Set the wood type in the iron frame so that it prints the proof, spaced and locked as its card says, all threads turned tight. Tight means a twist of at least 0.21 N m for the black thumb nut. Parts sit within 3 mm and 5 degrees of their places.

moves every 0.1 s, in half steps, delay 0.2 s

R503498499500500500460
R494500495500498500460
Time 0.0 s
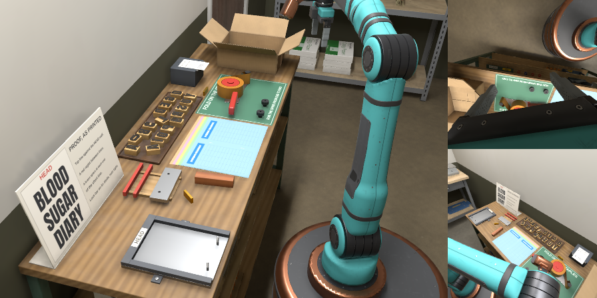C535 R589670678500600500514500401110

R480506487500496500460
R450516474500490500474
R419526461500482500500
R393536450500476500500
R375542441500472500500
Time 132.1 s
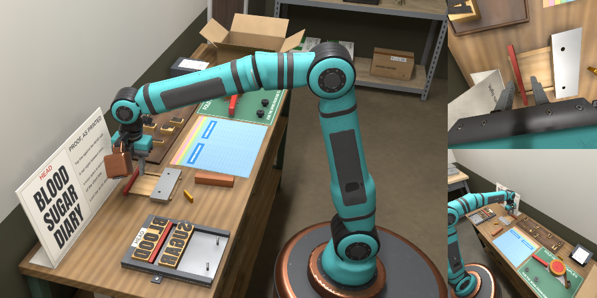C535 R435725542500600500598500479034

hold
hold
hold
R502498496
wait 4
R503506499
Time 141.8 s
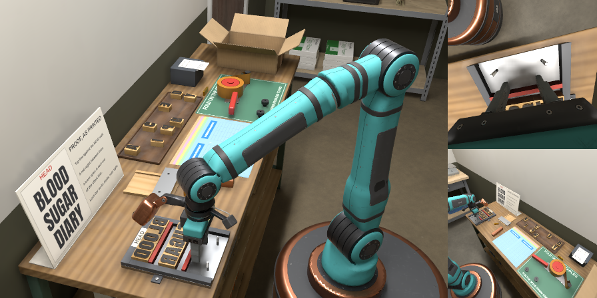C535 R487731469500600500474500404055

R478498507
R478498509
R478498509
R478496509
R481496506
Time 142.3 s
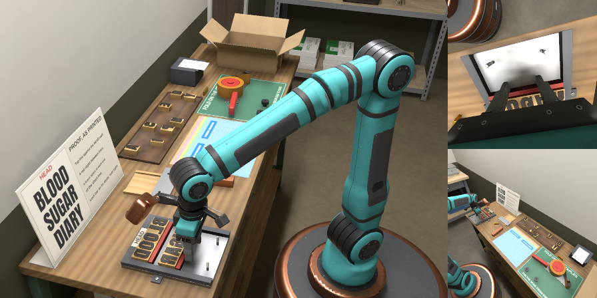C535 R482731470501600500474500404055

R486498506
hold
hold
hold
hold
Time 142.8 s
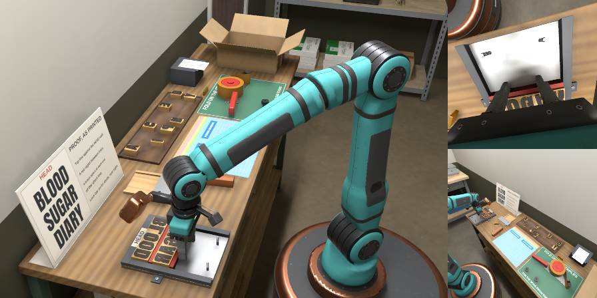C535 R479731471500600500474500404055

R504498500
R507496499
R510490498
R512480499
R510470498
R506458501
R503438511
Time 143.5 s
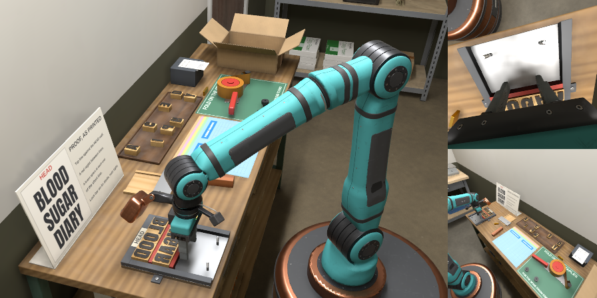C535 R480730471500600500474500404055

R502422530499500502503
R504416572
R504424610
R506442642
R506462656
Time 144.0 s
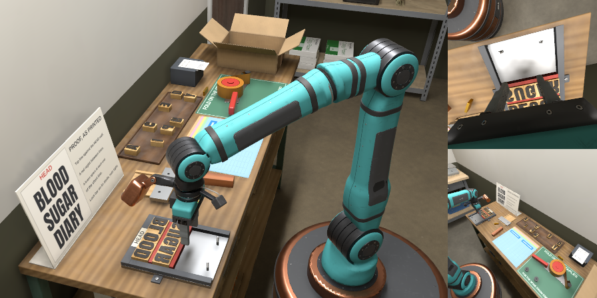C535 R480718475500600500474500404058

R506478663
R505488665503502499500
R507492666
R507494666
R507494666
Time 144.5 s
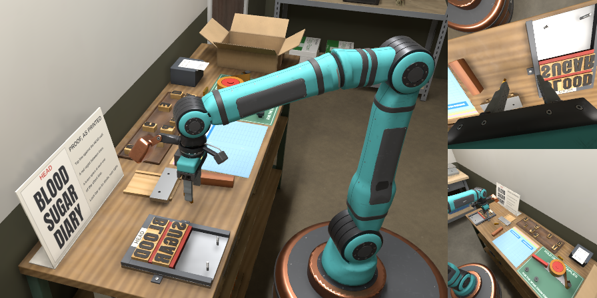C535 R481710506500600499473499404058

R507496666
R507498666
R506498667
R506498667
R506498667
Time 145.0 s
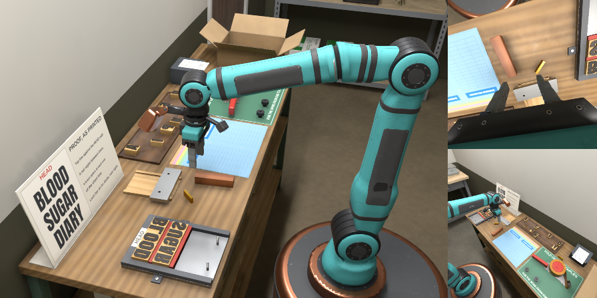C535 R482709541500600499473499404058

R507498666
R505498665
R505500665
R505500665
R507500666
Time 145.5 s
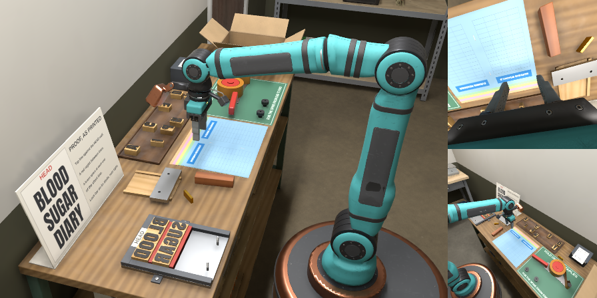C535 R483708576500600499473499404058

R507500666
R507502666
R505502665
R505502665
R505502665
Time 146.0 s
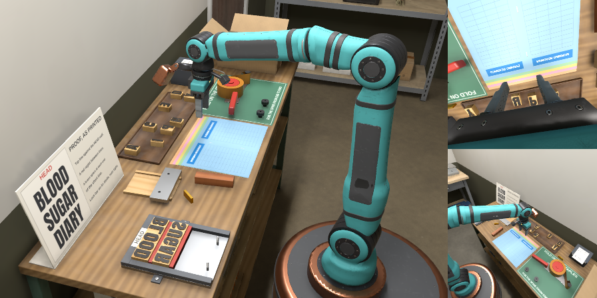C535 R483708611500600499473499404058

R505504665
R505504665
R505506665
R505508665
R505516665
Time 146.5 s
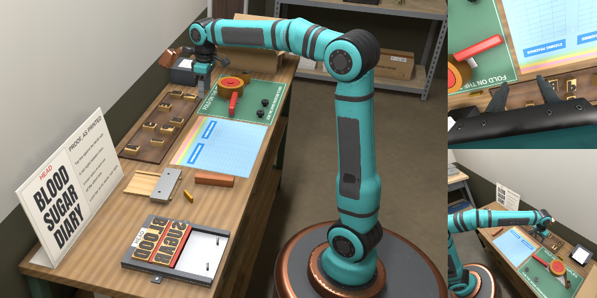C535 R484709649500600500473499404058

R505528660
R506548642500502500500
R504566619
R504570581
R503564547503500499500
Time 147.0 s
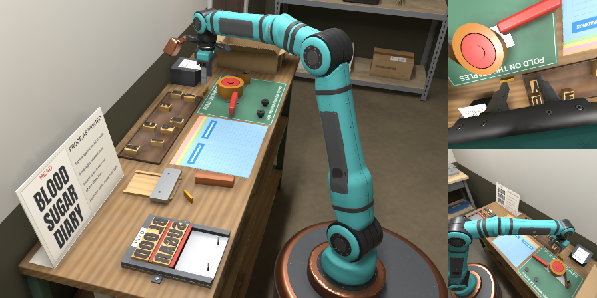C535 R485713680500600499473499404058

R502542519
R502526505
hold
R503504499
R501500498
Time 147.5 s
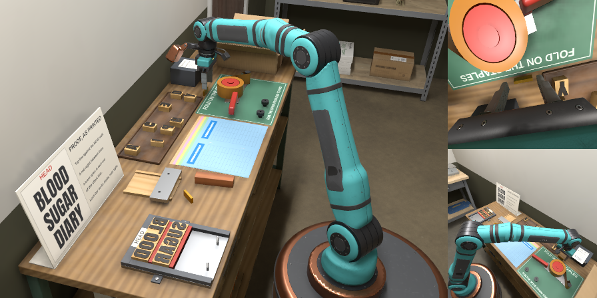C535 R485726691500600500472500404058

hold
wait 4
R504496497
hold
hold
R502496496
